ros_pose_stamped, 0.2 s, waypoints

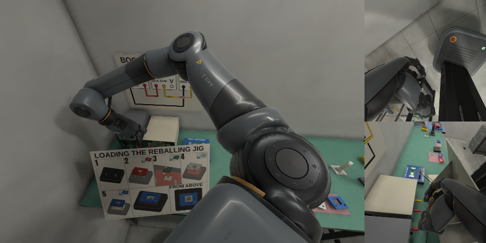R 542 -173 997, 37 -25 -90, -88 -41 -24, 11, tips 17 27 108, 26 66 109, 6 44 75, -13 40 67. L 102 225 724, -66 -65 -39, 0 -52 85, 29, tips 17 -15 108, 27 -77 109, 6 -44 75, -13 -40 67. Base. Head -43 45. Camera 110 -55 1446, 52 -49 -70, -68 -73 0
right_pose: {position: {x: 0.5416, y: -0.1733, z: 0.9972}, orientation: {x: 0.809, y: -0.542, z: 0.227, w: 0.001}}
right_gripper: {position: 0.0113}
right_thumb: {thumb_x: 0.0169, thumb_y: 0.0271, thumb_z: 0.1078}
right_index: {index_x: 0.0257, index_y: 0.0658, index_z: 0.1089}
right_middle: {middle_x: 0.0056, middle_y: 0.0441, middle_z: 0.0747}
right_ring: {ring_x: -0.0131, ring_y: 0.0402, ring_z: 0.0667}
left_pose: {position: {x: 0.1020, y: 0.2251, z: 0.7241}, orientation: {x: 0.817, y: -0.170, z: -0.306, w: 0.459}}
left_gripper: {position: 0.0286}
left_thumb: {thumb_x: 0.0174, thumb_y: -0.0152, thumb_z: 0.1083}
left_index: {index_x: 0.0267, index_y: -0.0770, index_z: 0.1094}
left_middle: {middle_x: 0.0056, middle_y: -0.0436, middle_z: 0.0749}
left_ring: {ring_x: -0.0131, ring_y: -0.0404, ring_z: 0.0666}
base: {forward: 0.0000, left: 0.0000, turn_left: 0.000}
head: {pan: -0.749, tilt: 0.777}

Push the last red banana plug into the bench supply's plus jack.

right_pose: {position: {x: 0.5185, y: -0.1741, z: 1.0390}, orientation: {x: 0.811, y: -0.537, z: 0.233, w: 0.002}}
right_gripper: {position: 0.0117}
right_thumb: {thumb_x: 0.0169, thumb_y: 0.0272, thumb_z: 0.1078}
right_index: {index_x: 0.0259, index_y: 0.0658, index_z: 0.1088}
right_middle: {middle_x: 0.0056, middle_y: 0.0441, middle_z: 0.0746}
right_ring: {ring_x: -0.0133, ring_y: 0.0399, ring_z: 0.0669}
left_pose: {position: {x: 0.1019, y: 0.2251, z: 0.7241}, orientation: {x: 0.817, y: -0.170, z: -0.306, w: 0.458}}
left_gripper: {position: 0.0290}
left_thumb: {thumb_x: 0.0175, thumb_y: -0.0149, thumb_z: 0.1086}
left_index: {index_x: 0.0267, index_y: -0.0773, index_z: 0.1092}
left_middle: {middle_x: 0.0056, middle_y: -0.0437, middle_z: 0.0749}
left_ring: {ring_x: -0.0131, ring_y: -0.0403, ring_z: 0.0666}
head: {pan: -0.747, tilt: 0.777}
